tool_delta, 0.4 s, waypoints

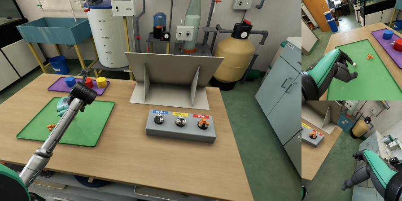R 413 275 163, 0 100 -1, 29 1 96, 96, tips 15 -12 123, 21 106 124, 4 106 125, -13 107 122, -28 104 102. L -334 452 452, -7 91 41, 100 6 3, 16, tips 15 -25 125, 15 -69 125, 7 -44 75, -10 -40 66, -22 -39 60. Base. Head 17 39. Camera 532, -1 66 75, 100 1 0

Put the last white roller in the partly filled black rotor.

R500500500t500500500 L492459537510505481500t500500499i500500500m500500500r500500499l500500500 B500500500
